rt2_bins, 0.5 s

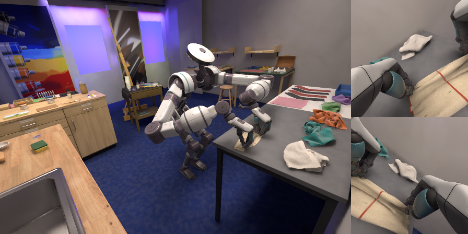R 738 -269 846, 15 1 -99, 98 14 15, 0, tips 21 47 154, 30 62 155, 6 59 154. L 729 -59 827, 0 0 -100, -100 -7 0, 0, tips 20 -54 153, 30 -65 156, 5 -61 154. Base. Camera 1107 -1068 1407, -72 57 -41, 65 76 -8

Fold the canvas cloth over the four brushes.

0 128 128 128 128 128 128 255 128 128 128 128 128 128 128 128 128 125 128 135 128 116 128 255 128 128 128 128 128 128 128 128 128 128 128 128
